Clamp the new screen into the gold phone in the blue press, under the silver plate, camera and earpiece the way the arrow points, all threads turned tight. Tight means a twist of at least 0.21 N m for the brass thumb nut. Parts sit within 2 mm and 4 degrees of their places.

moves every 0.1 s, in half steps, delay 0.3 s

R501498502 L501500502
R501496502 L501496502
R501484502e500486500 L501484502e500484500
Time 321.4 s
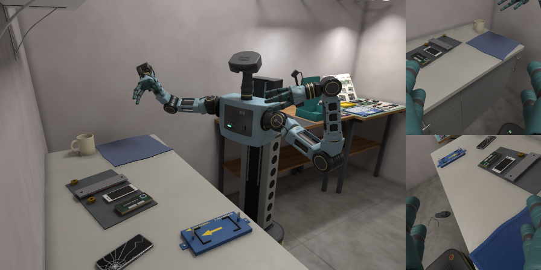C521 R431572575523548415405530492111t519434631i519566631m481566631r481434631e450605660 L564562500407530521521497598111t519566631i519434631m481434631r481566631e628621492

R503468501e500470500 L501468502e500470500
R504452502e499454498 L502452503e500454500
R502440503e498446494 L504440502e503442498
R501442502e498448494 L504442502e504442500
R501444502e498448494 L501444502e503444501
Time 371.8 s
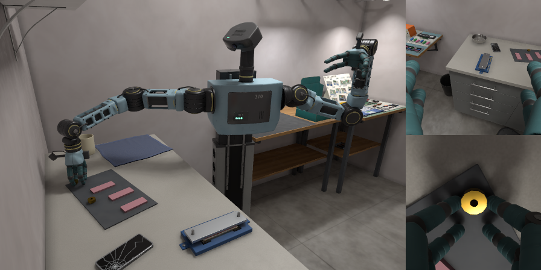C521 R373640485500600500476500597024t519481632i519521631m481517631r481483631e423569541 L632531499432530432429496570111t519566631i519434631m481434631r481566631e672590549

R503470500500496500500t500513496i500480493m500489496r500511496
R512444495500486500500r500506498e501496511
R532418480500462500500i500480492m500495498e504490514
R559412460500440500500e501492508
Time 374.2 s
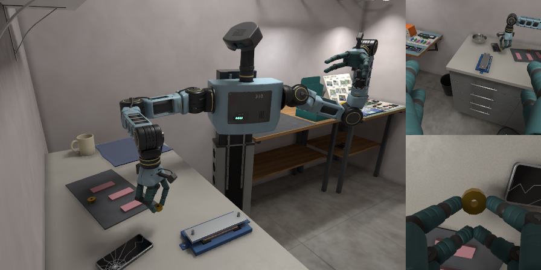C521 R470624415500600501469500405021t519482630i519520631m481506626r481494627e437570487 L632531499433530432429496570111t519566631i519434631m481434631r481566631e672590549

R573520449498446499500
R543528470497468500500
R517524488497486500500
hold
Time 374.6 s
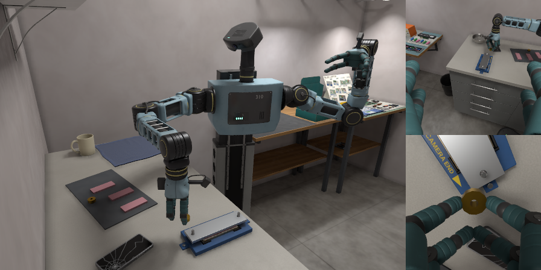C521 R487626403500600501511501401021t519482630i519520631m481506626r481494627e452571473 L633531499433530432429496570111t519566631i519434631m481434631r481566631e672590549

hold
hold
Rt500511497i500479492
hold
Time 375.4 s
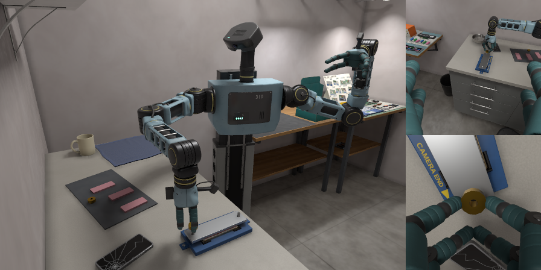C521 R488629402500600500514500401021t519481631i519519631m481506626r481494627e455572471 L632531499432530432429496570111t519566631i519434631m481434631r481566631e672590549

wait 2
R500502503500498500500
R500506503
R500510503
R499510502
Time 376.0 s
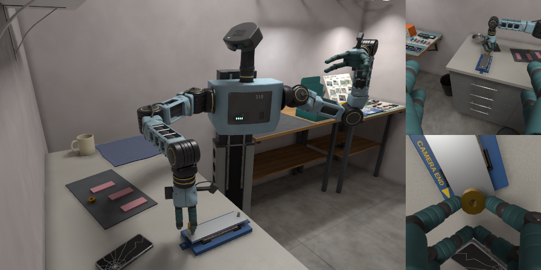C521 R488629402500600500514500401021t519481631i519519631m481506626r481494627e454572472 L632531499432530432429496570111t519566631i519434631m481434631r481566631e672590549

R499510502
R499510502
R499510502
R499510502
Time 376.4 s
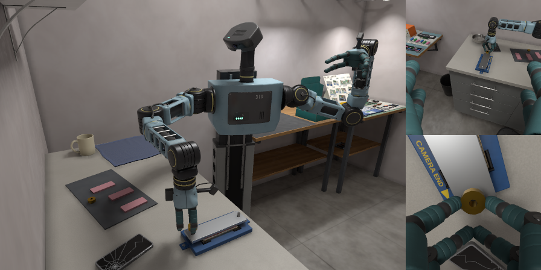C521 R488630402500600500515500401021t519481631i519519631m481506626r481494627e455573471 L632531499432530432429496570111t519566631i519434631m481434631r481566631e672590549

hold
hold
hold
R498500512500550500500
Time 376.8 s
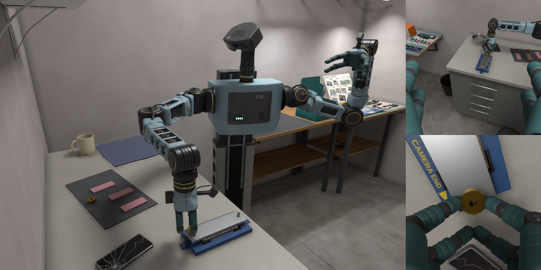C521 R488632402500600500515500401021t519481631i519519631m481506626r481494627e455573471 L632531499432530432429496570111t519566631i519434631m481434631r481566631e672590549

R500500518500600500500t500517493i500474487m500489494r500511494
R504500524500634500500t500518493i500473487m500488494r500512494
R509500523500642500500
R512500520500644500500t500518493i500472486m500487493r500512493
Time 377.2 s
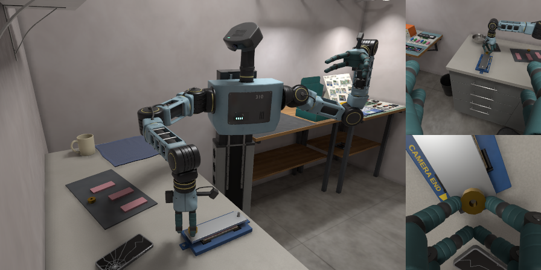C521 R488632403500600500490500401021t519482631i519519631m481506626r481494626e454573472 L632531499432530433429496570111t519566631i519434631m481434631r481566631e672590549

R516500518500644500500e497496500
R520500514500646500500m500488493
R521500509500646500500
R522500502500646500500
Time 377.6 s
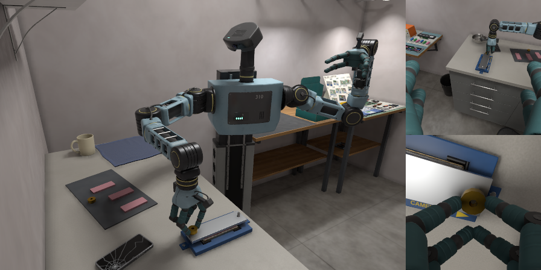C521 R491632407500600500412500453020t519482631i519519630m481506626r481495626e452574473 L632531499432530433429496570111t519566631i519434631m481434631r481566631e673590549

R521500497500644500500
R519500492500644500500
R517500488500646500500
R513500485499646502500
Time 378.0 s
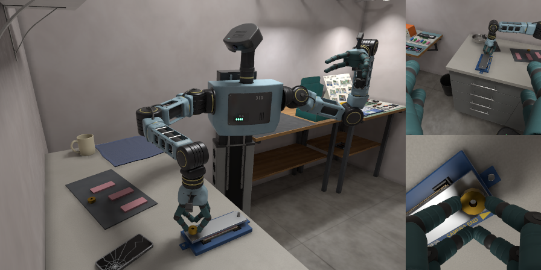C521 R494632407500600501404500529020t519482631i519519630m481506626r481495626e453574472 L632531499432530433429496570111t519566631i519434631m481434631r481566631e673590549

R510500482499646502500
R504500480497646500500
R499498479498644499500
R494498479498644499500
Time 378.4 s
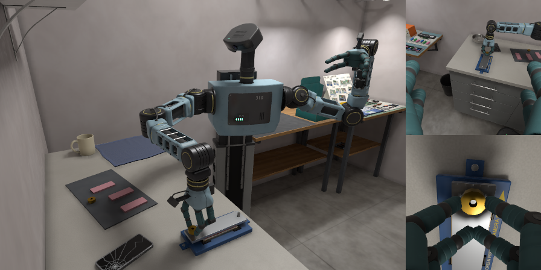C521 R497632405500600501462499593020t519482631i519519630m481506626r481495626e457574470 L633531499432530432429496570111t519566631i519434631m481434631r481566631e673590549

R490500481500644500500
R484500484500646500500
R480498486500646500500
R476498491500646500500e505492497
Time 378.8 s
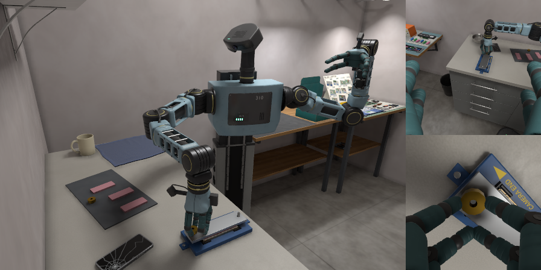C521 R497632400500600500557500582020t519482631i519519630m481506626r481495626e461575468 L633531499432530432429496570111t519566631i519434631m481434631r481566631e673590549

R475498495500644500500e501492498
R475498502500644500500e494498501
R475498508499644502500
R475498511499644502500
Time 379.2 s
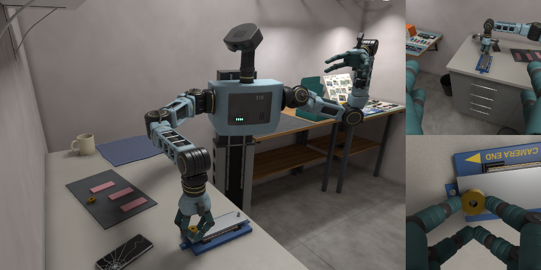C521 R493632398500600500600500507020t519482631i519519630m481506626r481495626e461574468 L633531499432530432429496570111t519566631i519434631m481434631r481566631e673590549

R480498515500636500500
R487498513500596500500
R492498509500550500500
hold
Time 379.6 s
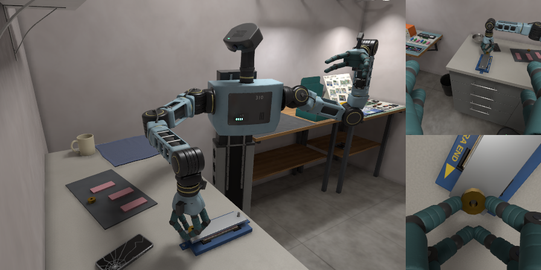C521 R490632399500600500577500436020t519482631i519519630m481506626r481495626e458575469 L632531499432530433429496570111t519566631i519434631m481434631r481566631e673590549

hold
hold
R500498503500494500500t500513495i500479491m500491495r500509495
R502498501500484500500t500504499i500493498m500497499r500503499
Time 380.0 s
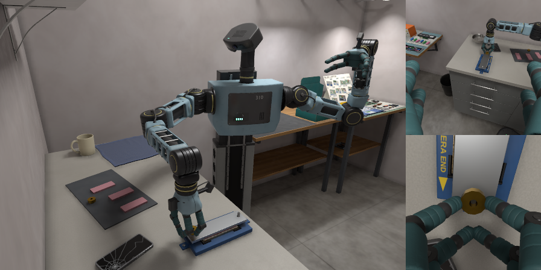C521 R489632400499600500561500421020t519482631i519519630m481506626r481495626e457575470 L633531499432530433429496570111t519566631i519434631m481434631r481566631e673590549

R504498498500466500500t500499500i500501500m500501500r500499500
R508500496501444498500t500497500i500503500m500503500r500497500
R512500495501412498500t500495500i500504500m500504500r500496500
R516500493500382500500
R519498495498364499500t500498500i500501500m500508502r500492502
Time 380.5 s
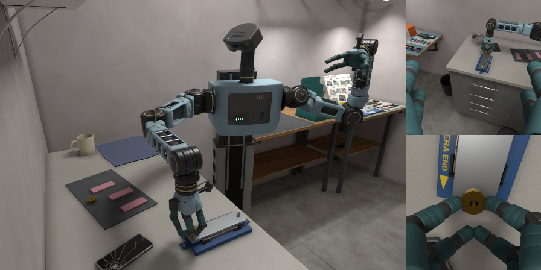C521 R490632399500600500575501433024t519480631i519521631m481508627r481493627e458575469 L632531499432530432429496570111t519566631i519434631m481434631r481566631e673590549

R521498499500358500500m500510503r500490503
R522498505500356500500m500510503r500490503
R522500511500356500500m500508502r500492502
R520500514500354500500m500505502r500495502
